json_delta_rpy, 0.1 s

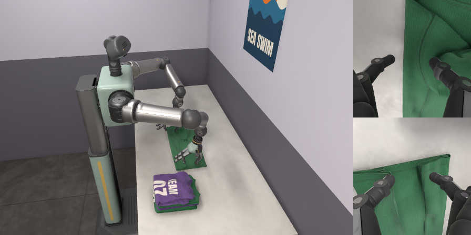R 442 -175 849, -25 -4 -97, -97 2 25, 55, tips 0 -37 145, 23 103 129, 0 36 147, -23 96 135. L 370 191 848, -23 0 -97, 97 0 -23, 55, tips 0 37 145, 23 -102 129, 0 -36 147, -23 -102 129. Base. Camera 184 -1334 1939, 13 83 -54, 99 -16 -1

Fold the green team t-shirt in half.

{"right": {"position": {"x": -2.3, "y": 0.1, "z": 0.9}, "grip": 0.44}, "left": {"position": {"x": -1.9, "y": -0.2, "z": 1.3}, "grip": 0.44}}
